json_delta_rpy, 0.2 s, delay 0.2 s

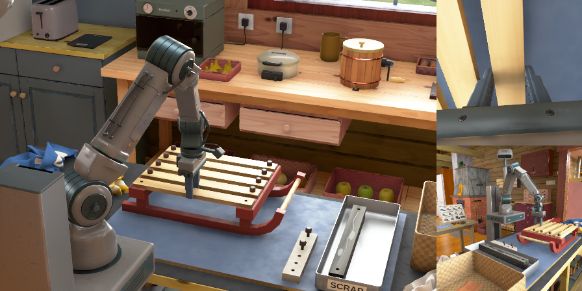R 523 -84 123, 0 0 -100, -100 -2 0, 39. Base. Camera -1158 -787 1117, 85 32 -42, 35 -94 1

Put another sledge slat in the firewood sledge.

{"arm": {"position": {"x": -0.1, "y": 0.0, "z": -0.6}, "grip": 0.48}}
